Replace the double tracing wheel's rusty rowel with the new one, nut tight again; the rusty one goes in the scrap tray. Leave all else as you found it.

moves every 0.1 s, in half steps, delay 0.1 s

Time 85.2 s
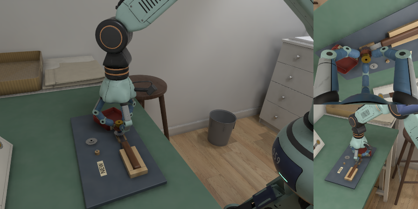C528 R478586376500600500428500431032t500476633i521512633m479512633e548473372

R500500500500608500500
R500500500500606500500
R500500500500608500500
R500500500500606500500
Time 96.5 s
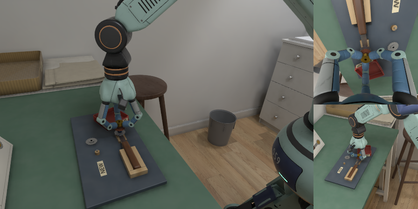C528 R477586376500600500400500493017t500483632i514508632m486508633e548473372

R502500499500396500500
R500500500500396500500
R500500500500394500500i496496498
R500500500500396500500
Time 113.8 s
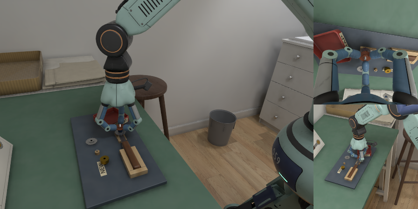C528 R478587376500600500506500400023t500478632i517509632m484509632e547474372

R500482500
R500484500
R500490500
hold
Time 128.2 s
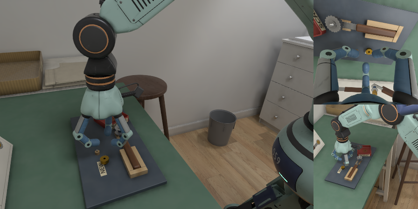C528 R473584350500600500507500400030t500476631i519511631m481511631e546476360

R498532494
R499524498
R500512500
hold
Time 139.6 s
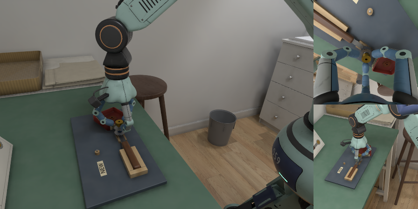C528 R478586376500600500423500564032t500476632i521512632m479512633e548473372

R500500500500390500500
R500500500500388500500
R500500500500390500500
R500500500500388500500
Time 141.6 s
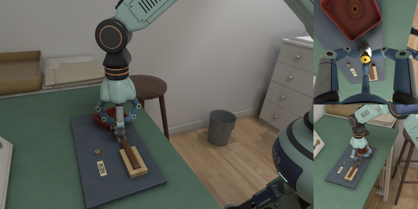C528 R478586376500600500595500470032t500476632i521512632m479512633e548473372

hold
Ri496498500m504498500
Rt500503500i496498500m504497500
Rt500503500i496497500m504497500
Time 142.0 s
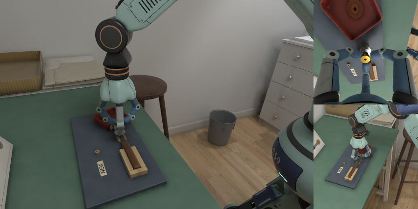C528 R478586376500600500595500470021t500481633i516509633m484509633e548473372

Rt500503500i496498500m504498500
Rt500500499i498499499m502499499
Rt500501498i497498497m503499497
R500500500500504500500
R500500500500516500500t500501499i499499498m502499498
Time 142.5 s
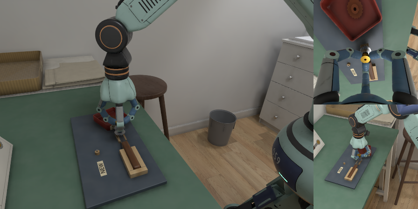C528 R478586376500600500594500467018t500482632i514508632m486508632e548473372

R500502500500534500500m501499499
R500502500500564500500
R500500500500592500500
R500500500500604500500t500502499i497499499m502498499
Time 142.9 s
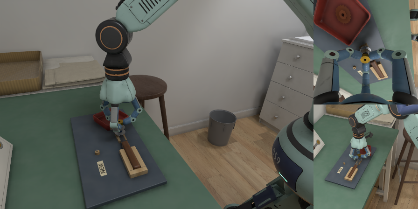C528 R478586376500600500564500423018t500482632i515508631m486508632e548473372

R500500500500608500500t500503499m503497498
R500500500499610498500i496499499
R500500500499608498500
R500500500500608500500m503497498
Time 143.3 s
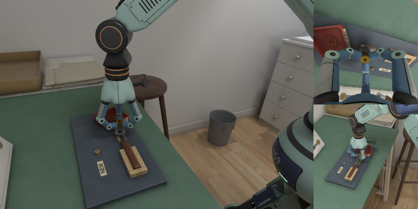C528 R478586376500600500488500401017t500482632i514508632m486508632e548473372

R500500500500608500500
R500500500500608500500i498498499
R500500500499608498500
R500500500499606498500
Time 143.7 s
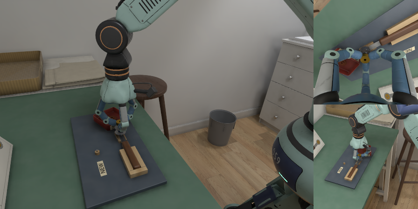C528 R478586376500600500426500433017t500482632i514508632m486508632e548473372

R500500500500608500500
R500500500500610500500m502496499
R502500499500608500500
R502500499500608500500
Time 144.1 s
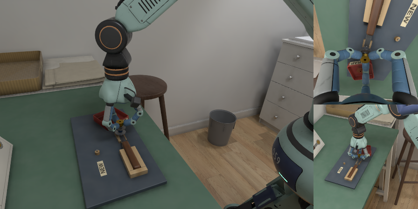C528 R478586376500600500401500517017t500482632i513508632m486508632e548473372

R500500500500606500500
R500500500500608500500
R502500499500606500500
R501500497500608500500
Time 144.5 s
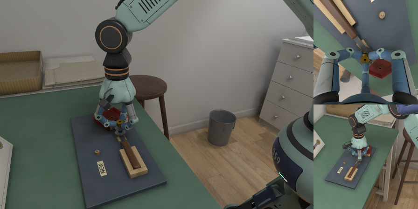C528 R478586376500600500445500583017t500482632i514508632m486508632e548473372

R499500498500608500500
R499500498500610500500
R501500497500606500500
R502500499500608500500
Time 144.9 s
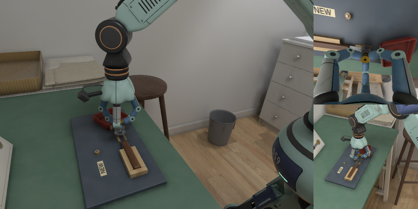C528 R478586376500600500523500597017t500482632i514508632m486508632e548473372

R501500497500608500500
R499500498500608500500
R499500498500602500500
R500500500500562500500
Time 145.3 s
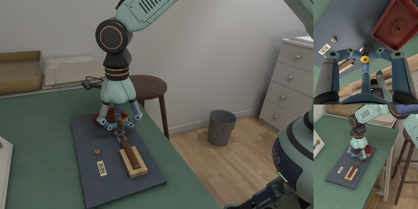C528 R478586376500600500580500561017t500482632i514508632m486508632e548473372

R500500500500522500500
Ri499499499m502497498
R500500500500500500500i499499500
R500500500500508500500
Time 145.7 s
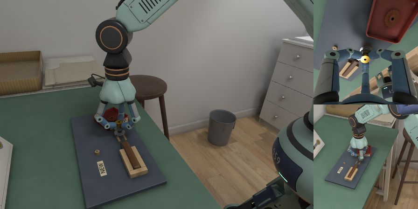C528 R478586376500600500585500552017t500482632i514508632m486507632e548473372

R500500500500546500500
R500500500500578500500i499499499
R500500500500558500500
R500500500500520500500i498499499
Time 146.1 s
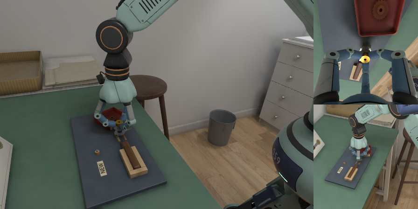C528 R478586376500600500599500515017t500482632i514508632m486507632e548473372

Ri499499499
hold
Rt500502499m501498499
R498498501t500501500i499500500m500499500
R500496500500492500500t500499500i501501500m499501500
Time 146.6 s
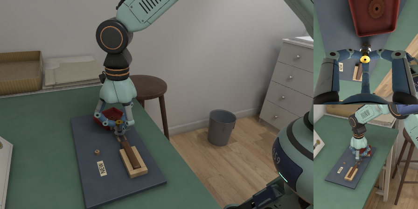C528 R478586376500600500599500515018t500482633i514508632m486508633e548473372

R500498500500454500500t500497500i503502500m497502500
R500498500500412500500t500495500i505502500m496502500
R500500500500394500500t500494500i506503500m494503500
R500500500500390500500t500497500m496503500
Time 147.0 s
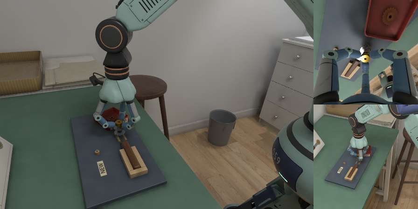C528 R478586376500600500570500571029t500476633i519511632m481510633e548473372

R500500500500388500500
R500500500500390500500
R500500500500390500500
R500500500500392500500
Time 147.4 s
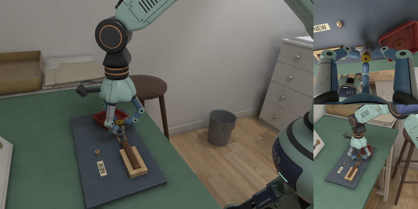C528 R478586376500600500505500600032t500476633i521512632m480512633e548473372

R500500500498388501500
R500500500498388501500
R500500500501392502500
R500500500501390502500
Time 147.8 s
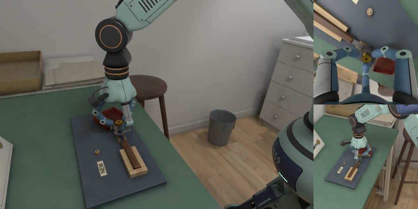C528 R478586376500600500422500563032t500476633i521512632m480512633e548473372

R500500500500390500500
R500500500500390500500
R500500500500390500500
R500500500500388500500
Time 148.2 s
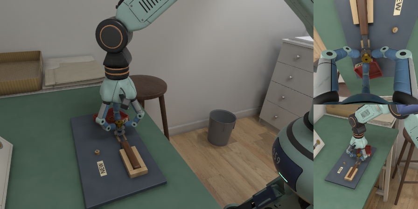C528 R478586376500600500401500485032t500476633i521512632m480512633e548473372

R500500500500388500500
R500500500500392500500
R500500500501392502500
R500500500501390502500
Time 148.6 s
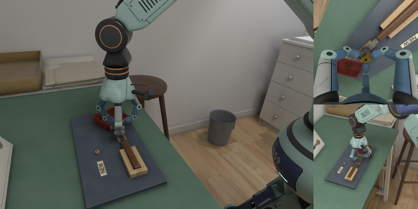C528 R478586376500600500444500417032t500476633i521512632m480512633e548473372

R500500500500388500500
R500500500500388500500
R500500500500390500500
R500500500501390502500
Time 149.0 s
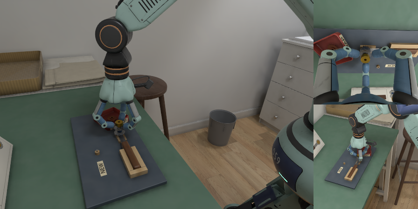C528 R478586376500600500524500403032t500476633i521512632m480512633e548473372

R500500500501390502500
R500500500500390500500
R500500500500388500500
R500500500501396502500
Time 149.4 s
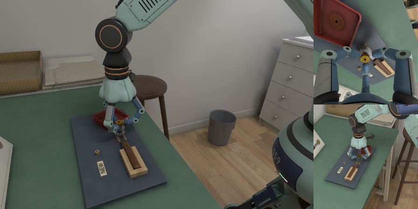C528 R478586376500600500583500445032t500476633i521512632m480512633e548473372

R500500500501438502500
R500500500500478500500
hold
Rt500506500i495497500m504497500
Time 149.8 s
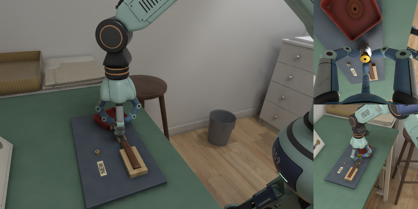C528 R478586376500600500595500470032t500476633i521512632m480512633e548473372

Ri491495500
R500502500t500505500i496498500m504497500
Rt500504500i496498500m504498500
Rt500498500i499500500m502499500
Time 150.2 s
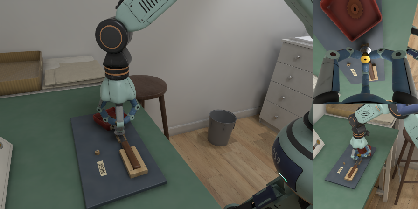C528 R478586376500600500595500469019t500482633i515509633m484509633e548473372

Rt500500498i497498498m502499498
R500500500500502500500
R500500500500516500500t500502499i496498498m503499498
R500502500500534500500
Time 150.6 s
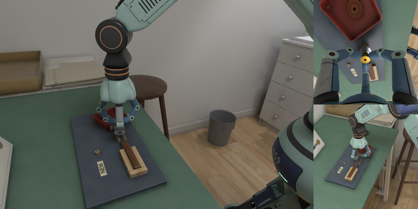C528 R478586376500600500594500465019t500481631i514508632m485508632e548473372

R500502500500564500500
R500500500500592500500m503498499
R500500500500606500500t500502499
R500500500499610498500m502496499
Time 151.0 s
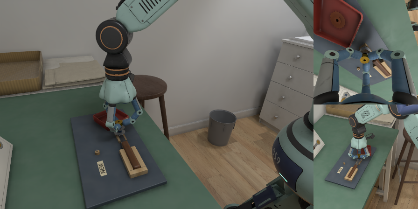C528 R478586376500600500546500411017t500482632i513507632m486509632e548473372

R500500500499608498500t500503499i497498499m502496498
R500500500500606500500
R500500500500608500500
R501500502499608498500
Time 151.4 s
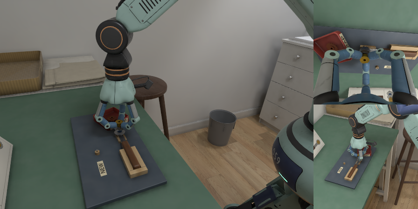C528 R478586376500600500478500402017t500482632i513507632m486509632e548473372

R499500503499608498500t500503498
R498500501500608500500
R500500500500610500500
R500500500500606500500
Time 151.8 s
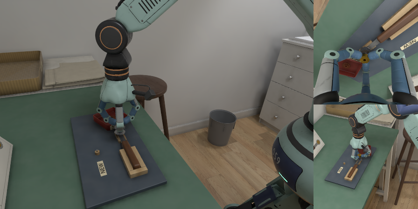C528 R478586376500600500409500458017t500482632i513507632m486509631e548473372

R501500502499606498500
R500500500499610498500
R500500500500608500500
R502500499500606500500
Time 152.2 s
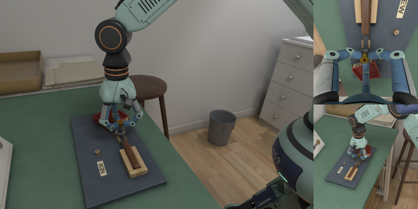C528 R478586376500600500404500527017t500482632i512507632m486509632e548473372

R502500499500608500500
R502500499500606500500
R502500499500610500500i498499498m502495498
R501500497500610500500
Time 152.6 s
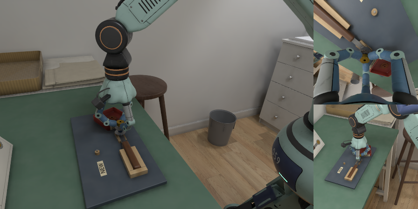C528 R478586376500600500464500593017t500482632i512508632m486509632e548473372

R501500497500606500500
R499500498500606500500
R499500498500608500500
R501500497500610500500
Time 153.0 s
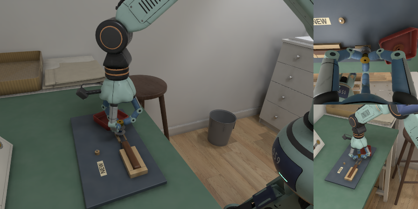C528 R478586376500600500533500594017t500483632i513508632m485508632e548473372

R501500497500608500500
R499500498500600500500
R499500498500564500500
hold
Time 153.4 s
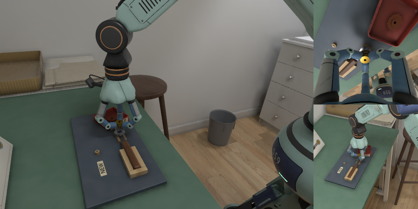C528 R478586376500600500585500553017t500482632i513508632m485508632e548473372

hold
R502500499500500500500
R502500499500508500500
R499500498500546500500
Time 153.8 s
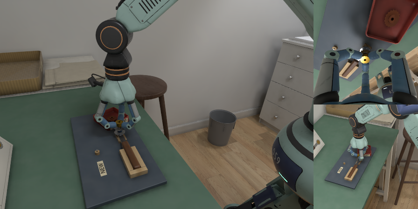C528 R478586376500600500589500546017t500482632i513508632m485508632e548473372

R499500498500578500500
R500500500500558500500
hold
Ri498498499m502498499
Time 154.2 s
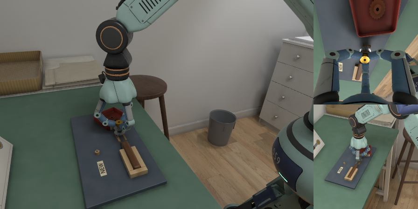C528 R478587376500600500599500514017t500482632i513508631m485507632e548473372

Rt500502499i499499500
Rm501499500
R500498500t500501500i499500500m500499500
R500498500500494500500t500499500i501500500m499500500
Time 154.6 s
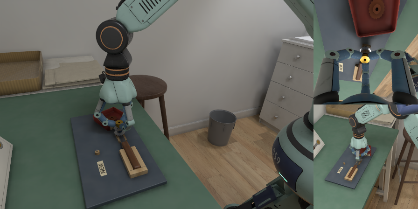C528 R478586376500600500599500515018t500482632i513508632m485508632e548473372

R500498500500454500500t500497499i503502499m497501499
R499498498500412500500t500495499i505503499m496502499
R499500498500394500500t500494500i507504500m495503500
R500500500500390500500t500497501i505503501
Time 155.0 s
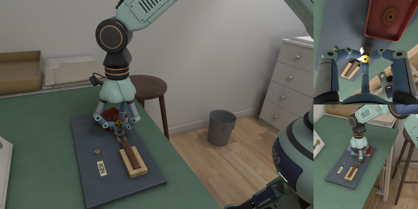C528 R478586376500600500578500563027t500477632i518511632m481510632e548473372

R501500502500388500500m498502501
R500500500500390500500
R500500500500392500500
R500500500500388500500
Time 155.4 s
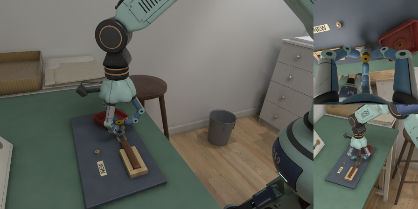C528 R478586376500600500506500600032t500476633i521512632m480512632e548473372

R500500500500388500500
R500500500498388501500
R500500500498390501500
R500500500501388502500
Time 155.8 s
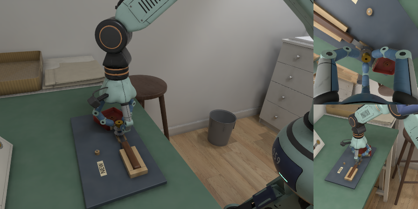C528 R478586376500600500423500563032t500476633i521512632m480512632e548473372

R500500500501390502500
R500500500500390500500
R500500500500390500500
R500500500500392500500
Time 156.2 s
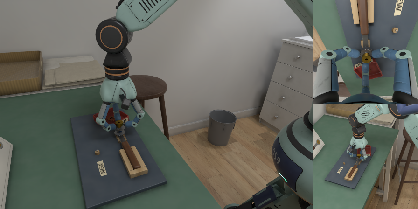C528 R478586376500600500400500496032t500476633i521512632m480512632e548473372

R500500500500388500500
R500500500500388500500
R500500500500390500500
R500500500501388502500
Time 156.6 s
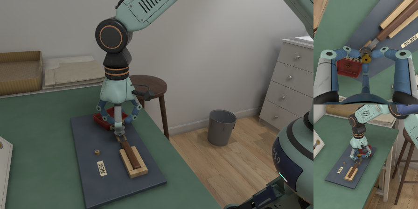C528 R478586376500600500444500417032t500476633i521512632m480512632e548473372

R500500500501388502500
R500500500500388500500
R500500500500392500500
R500500500500388500500
